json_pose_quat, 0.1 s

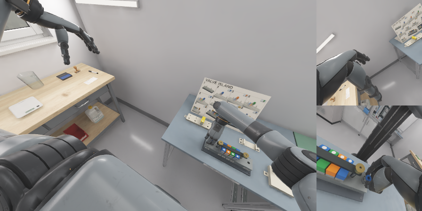R 544 -100 74, 1 -1 -100, -98 20 -1, 12, tips 16 34 122, 25 64 124, 6 60 123, -13 41 64. L 331 510 552, 0 0 -100, -100 0 0, 96, tips 17 13 122, 29 -106 123, 6 -107 125, -18 -107 121. Base. Camera 120 42 720, 58 35 -74, 51 -86 0
{"right": {"position": [0.544, -0.100, 0.074], "rotation": [0.001, -0.632, 0.775, -0.005], "gripper": 0.012, "thumb": [0.016, 0.034, 0.122], "index": [0.025, 0.064, 0.124], "middle": [0.006, 0.060, 0.123], "ring": [-0.013, 0.041, 0.064]}, "left": {"position": [0.331, 0.510, 0.552], "rotation": [0.001, 0.707, -0.707, 0.000], "gripper": 0.096, "thumb": [0.017, 0.013, 0.122], "index": [0.029, -0.106, 0.123], "middle": [0.006, -0.107, 0.125], "ring": [-0.018, -0.107, 0.121]}, "base": [0.000, 0.000, 0.000]}

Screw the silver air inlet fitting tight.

{"right": {"position": [0.542, -0.102, 0.074], "rotation": [0.003, -0.435, 0.901, -0.002], "gripper": 0.000, "thumb": [0.018, 0.043, 0.119], "index": [0.025, 0.058, 0.123], "middle": [0.006, 0.056, 0.122], "ring": [-0.013, 0.041, 0.063]}, "left": {"position": [0.330, 0.509, 0.552], "rotation": [0.000, 0.707, -0.707, 0.000]}}
